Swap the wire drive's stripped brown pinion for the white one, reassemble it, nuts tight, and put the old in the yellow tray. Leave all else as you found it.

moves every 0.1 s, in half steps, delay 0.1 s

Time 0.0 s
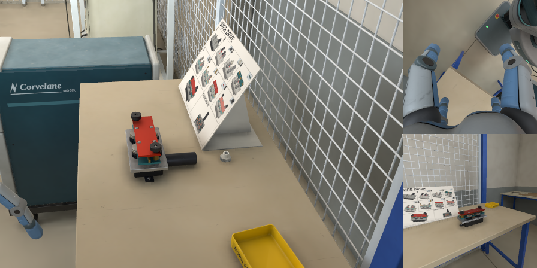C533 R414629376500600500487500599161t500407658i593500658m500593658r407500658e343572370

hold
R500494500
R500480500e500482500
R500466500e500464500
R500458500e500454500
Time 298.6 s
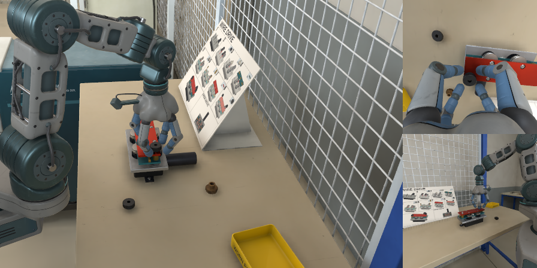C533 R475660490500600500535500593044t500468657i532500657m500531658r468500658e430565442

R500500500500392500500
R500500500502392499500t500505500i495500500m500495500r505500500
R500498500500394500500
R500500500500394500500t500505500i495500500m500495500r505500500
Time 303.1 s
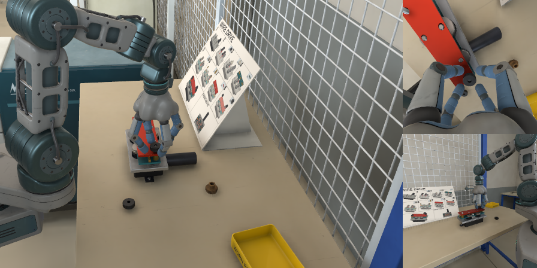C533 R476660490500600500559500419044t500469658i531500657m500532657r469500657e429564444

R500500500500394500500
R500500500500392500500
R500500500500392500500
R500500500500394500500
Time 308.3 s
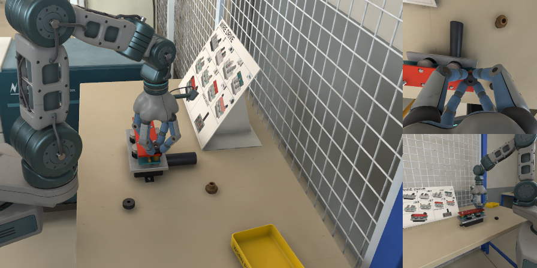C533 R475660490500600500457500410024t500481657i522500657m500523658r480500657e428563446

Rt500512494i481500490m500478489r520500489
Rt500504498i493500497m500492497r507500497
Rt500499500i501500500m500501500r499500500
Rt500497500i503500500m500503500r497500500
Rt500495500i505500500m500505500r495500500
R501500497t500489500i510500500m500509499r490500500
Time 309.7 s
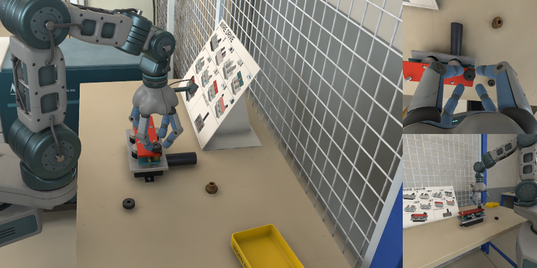C533 R475655489501600500457500410045t500468657i531500657m500532657r468500657e426563443

R484496470501468502500
R482504462498462501500
R482506462498460501500
R482508462500460500500
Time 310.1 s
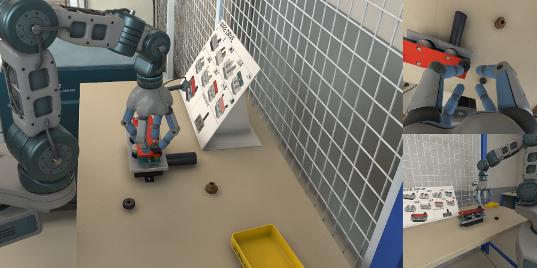C533 R472653483500600500480500402045t500468657i531500657m500532657r468500657e423563438

R482510462500462500500
R483514464500462500500
R483522464500462500500
R483532464500462500500
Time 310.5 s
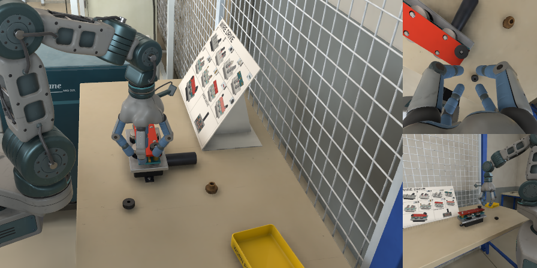C533 R469655476500600500505500400045t500468657i531500657m500532657r468500657e418563432

R482540462498462501500
R482548462498462501500
R483554464500462500500e508498482
R483556464500462500500e515498482
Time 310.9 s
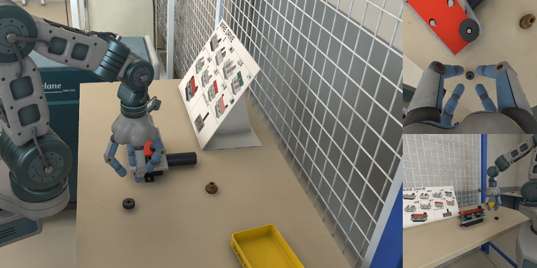C533 R465664468500600499533500406045t500468657i531500657m500532657r468500657e417563428

R483552464500464500500e513500487
R486540473503472501500e508502493
R492528482503482501500e504502495
R497514490500492500500
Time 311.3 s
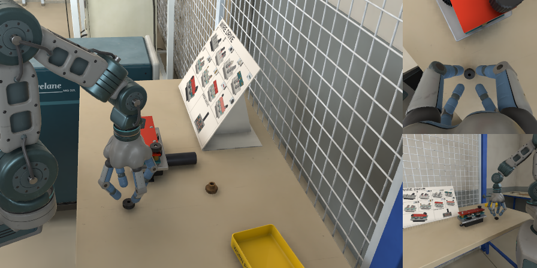C533 R462675460500600500557500418045t500468657i531500657m500532657r468500657e419563426

hold
hold
hold
hold
R500500500
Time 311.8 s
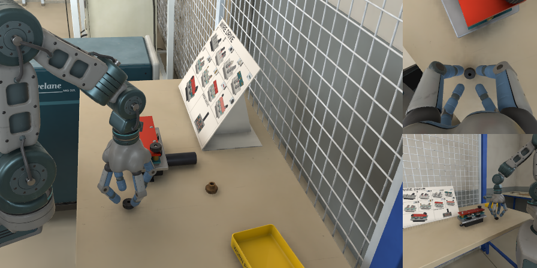C533 R461676460500600500558500419045t500468657i531500657m500532657r468500657e420563425

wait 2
R500510500
R500522500
R500528500
R500528500e518508508
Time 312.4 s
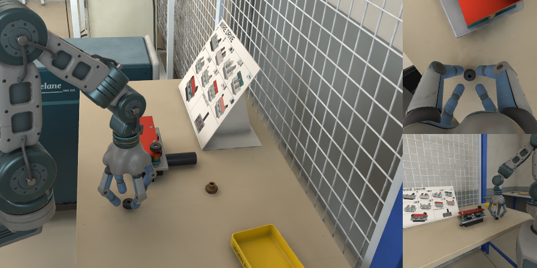C533 R461679460500600500558500419045t500468657i531500657m500532657r468500657e421563427

R500520500
R499512498
hold
hold
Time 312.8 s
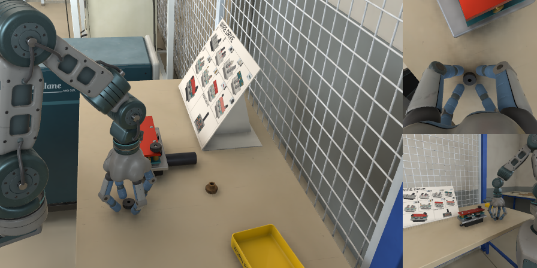C533 R461683460500600500558500419045t500468657i531500657m500532657r468500657e424565428

hold
Rt500504500i496500500m500496500r504500500
hold
Rt500504500i496500500r504500500
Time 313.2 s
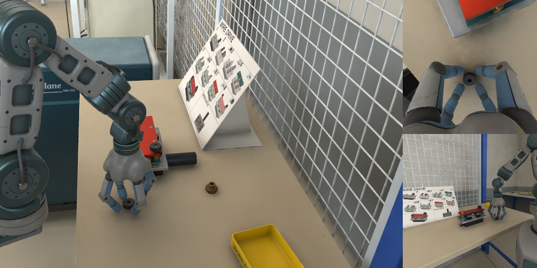C533 R461683460500600500558500419041t500470657i530500657m500530657r470500657e424565428

Rt500504500i496500500m500496500r504500500
Rt500504500i496500500m500496500r504500500
Rt500504500i496500500m500496500r504500500
Rt500504500i496500500m500496500r504500500
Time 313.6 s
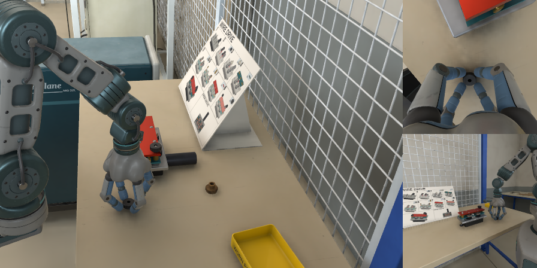C533 R461683460500600500558500419031t500475657i525500657m500526657r475500657e424565428

Rt500504500i496500500m500496500r504500500
Rt500504500i496500500m500496500r504500500
Rt500502499i496500499m500497499r504500499
Rt500507496i488500494m500488494r512500494
Rt500513493i480500489m500480489r520500489
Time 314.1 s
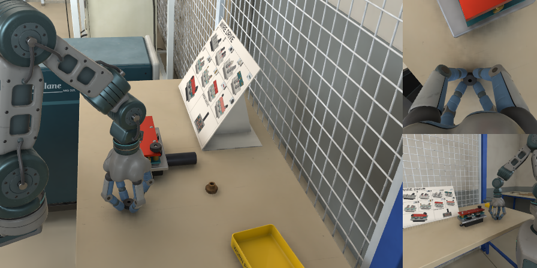C533 R461683460500600500558500419026t500478658i522500658m500523658r477500658e424565428

R500496500t500514493i478500488m500479489r522500488
R500484500
R500468504500498500500
R500456512500494500500i480500489
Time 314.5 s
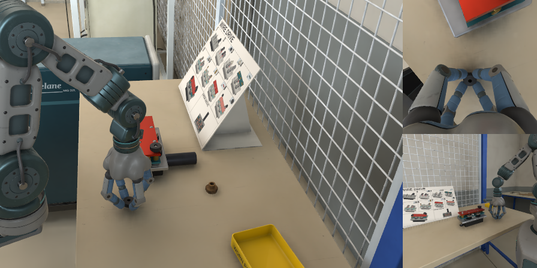C533 R461682460500600500558500419023t500479656i521500657m500522657r479500657e423564427

R498444524500484500500
R498432540500474500500
R497426553500466500500
R498428559500462500500
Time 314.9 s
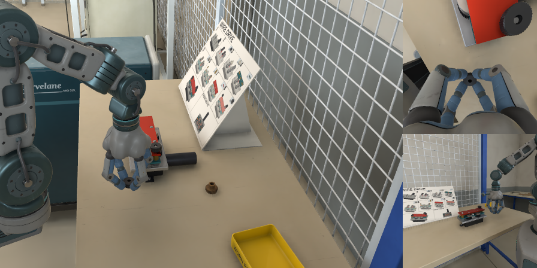C533 R461668466500600500569500428023t500479656i521500657m500522657r479500657e418563424

R497442562498460501500
R497462562498460501500
R498478564501460502500
R498484564501460502500
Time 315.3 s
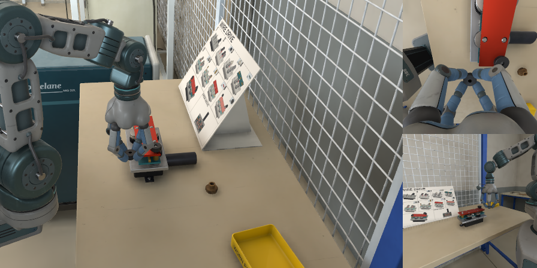C533 R460657479501600500587499450023t500479656i521500657m500522657r479500657e419563426

R497486562500460500500
R496488563500460500500
R495492561500460500500
R497496562500460500500
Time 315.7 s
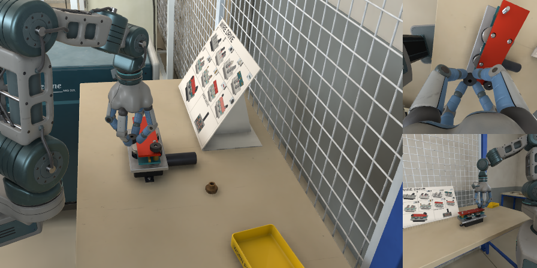C533 R460654492500600500597500478023t500479656i521500657m500522657r479500657e423563434

R497500562500462500500
R496502560500462500500
R498500559502460499500
R498500559502460499500e516514542
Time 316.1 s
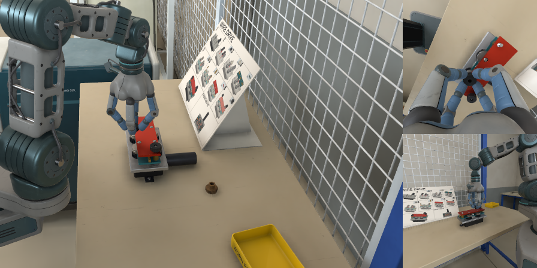C533 R459654505500600499600500506023t500479656i521500657m500522657r479500657e427564444

R497500562500462500500
R496500560500462500500
R496500563500460500500
R496502560502460499500
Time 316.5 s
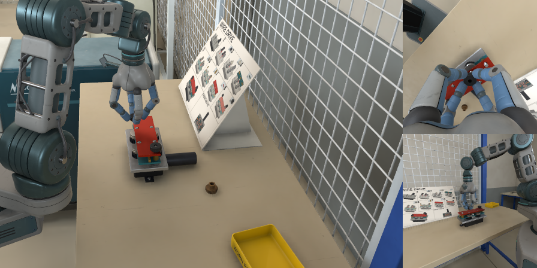C533 R458654517500600499594500535023t500479656i521500657m500522657r479500657e430567454

R497502550502468499500
R498502536502478499500
R499504522500462500500
R501502509501428502500
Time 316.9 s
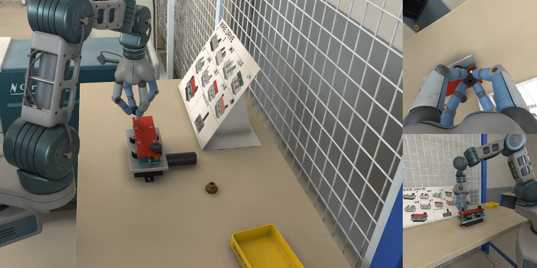C533 R458655527500600500583500555023t500479656i521500657m500522657r479500657e432569462

R501500502500402500500
R501498497502394499500
R497500499500392500500
R500500500500392500500
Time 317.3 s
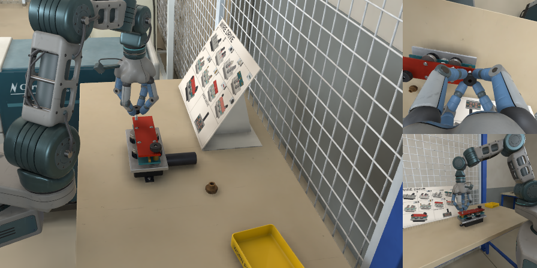C533 R458655528500600500529500596023t500479656i521500657m500522657r479500657e432569463

R501500502500392500500
R500500500500392500500
R499500498499392498500
R500500500499392498500e499506498
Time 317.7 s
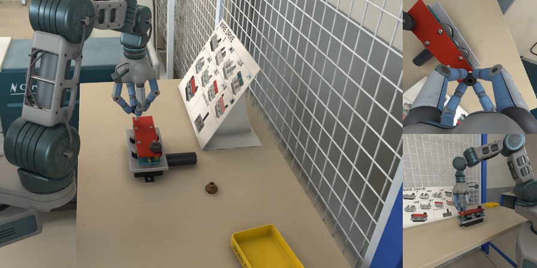C533 R458655528500600500452500588023t500479656i521500657m500522657r479500657e433569463

R500500500500414500500
R499500498500458500500
R500500500500488500500
hold
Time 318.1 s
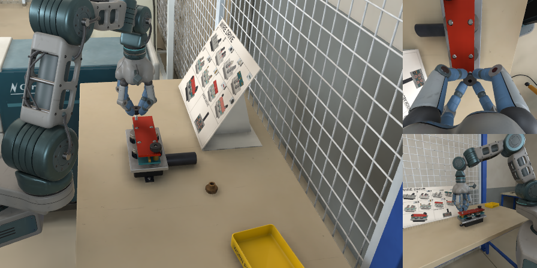C533 R458655527500600500417500555023t500479656i521500657m500522657r479500657e433570463

hold
hold
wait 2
R500504500
R499510498
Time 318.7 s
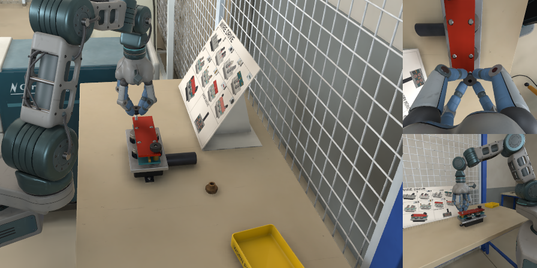C533 R458655528500600500416500555023t500479656i521500657m500522657r479500657e433570463

R499512498
R500510500
R500508500
R500508500
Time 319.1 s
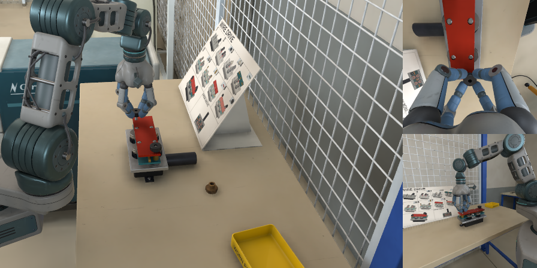C533 R458657527500600500416500555023t500479656i521500657m500522657r479500657e433570463

hold
hold
hold
R500502500t500514493i476500487m500476487r524500486
R500504500i476500486m500476486r525500485
